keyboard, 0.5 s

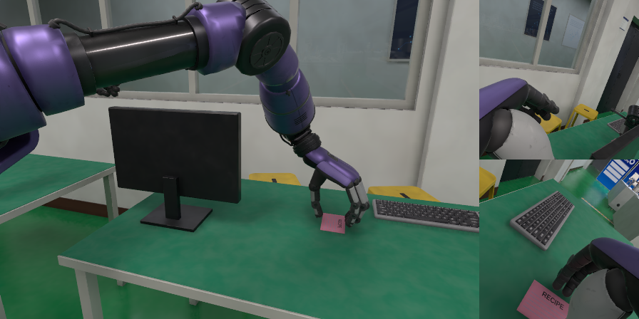R 318 480 954, 0 100 0, 95 0 -32, 70, tips 26 34 218, 37 130 219, 7 130 219, -22 131 213, -48 135 191. L -529 85 1134, 71 58 -39, -58 17 -80, 168, tips 26 18 216, 37 -182 218, 7 -183 219, -22 -184 213, -49 -181 180. Camera 1264, 0 29 96, 100 0 0

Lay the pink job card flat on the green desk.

R> f11
